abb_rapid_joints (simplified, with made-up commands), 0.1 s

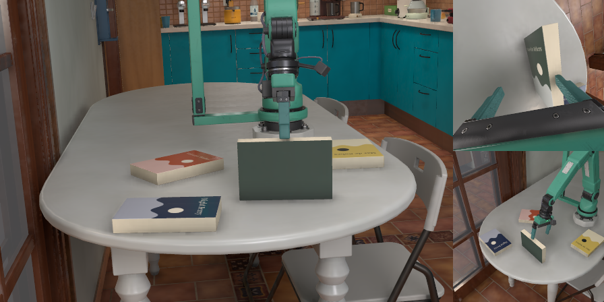R joints 10 14 117 34 -89, 433 -76 124, 24 -4 -97, 95 -18 25, 106. Camera 1761 -321 420, -97 9 -24, 10 99 -4
MoveAbsJ [10.0,14.4,117.4,33.8,-89.5], v10, fine, tool0;
g_MoveTo 105.5;

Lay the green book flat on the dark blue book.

MoveAbsJ [10.0,21.8,101.5,54.5,-89.5], v1000, fine, tool0;
g_MoveTo 110.0;
